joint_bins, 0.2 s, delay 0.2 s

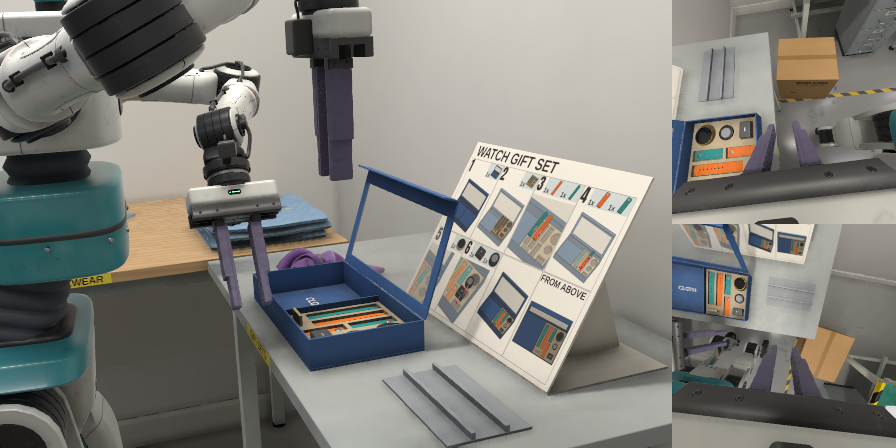R joints 114 69 -86 113 -71 110 43, 371 -330 313, 0 0 -100, 8 -100 0, 26. L joints 83 15 -101 120 64 -55 27, 296 -117 101, 4 -50 -87, -100 -9 0, 32. Torso joints 386. Base. Camera 158 -1131 447, 25 94 -23, 96 -26 -4

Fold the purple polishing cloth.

128 128 128 129 129 128 129 51 128 128 128 129 128 128 128 63 128 127 128 145
